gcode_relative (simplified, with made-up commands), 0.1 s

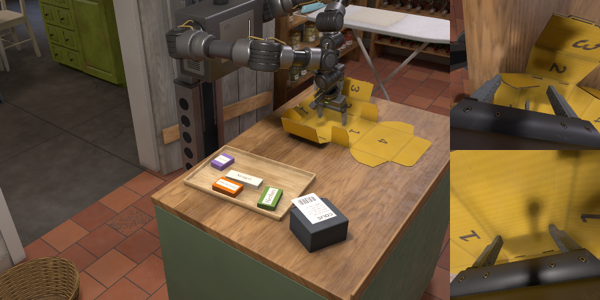R 562 48 17, 0 31 -95, -100 0 0, 96. L 479 146 77, -1 1 -100, 100 0 -1, 94. Base. Camera 1315 -1429 920, -56 63 -54, 76 65 -4

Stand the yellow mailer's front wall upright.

T1 G91 G1 X0.0 Y0.0 Z0.0 A0.0 B0.0 C0.0 S95.8
T2 G91 G1 X10.1 Y-0.3 Z4.5 A0.0 B0.0 C0.0 S92.2
